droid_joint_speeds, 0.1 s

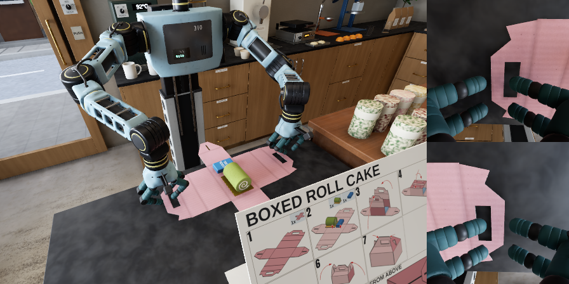R joints 72 41 -82 70 -101 81 -63, 564 -271 25, 0 0 -100, 3 -100 0, 23, tips 19 -19 109, 19 20 109, -19 20 109, -19 -19 109. L joints 52 23 -50 74 -130 99 -53, 550 168 24, 0 0 -100, 3 -100 0, 23, tips 19 19 110, 19 -20 109, -19 -20 109, -19 20 109. Torso joints 726. Base. Camera 1009 -309 522, -74 32 -59, 43 90 -4

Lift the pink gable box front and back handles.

[-0.13, -0.10, -0.04, -0.20, -0.04, -0.17, -0.08, 0.80, 0.000, 0.000, 0.000, 0.000, 0.000, 0.000, 0.000, 0.000, 0.000, 0.000, 0.000, 0.000, -0.10, -0.03, -0.08, -0.12, -0.05, -0.21, -0.03, 0.80, 0.000, 0.000, 0.000, 0.000, 0.000, 0.000, 0.000, 0.000, 0.000, 0.000, 0.000, 0.000, 0.000, 0.000, 0.000, 0.00]
